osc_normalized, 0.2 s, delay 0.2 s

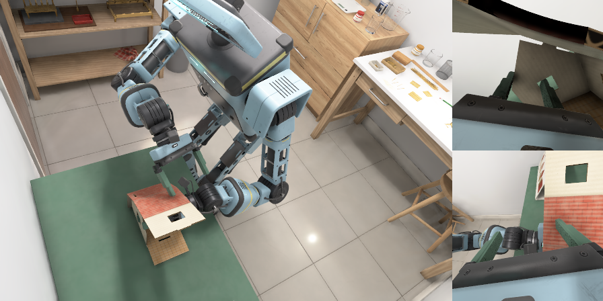R 427 288 1005, -5 83 -55, 100 7 1, 110. L 561 284 892, 98 -20 0, -14 -69 -71, 54. Base. Camera 765 608 1759, -51 -36 -78, -76 61 22

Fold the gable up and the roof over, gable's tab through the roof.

[-0.017, -0.116, -0.111, 0.000, 0.000, 0.000, -1.00, -0.014, 0.002, 0.000, -0.003, -0.044, 0.000, 0.22, 0.000, 0.000, 0.000]
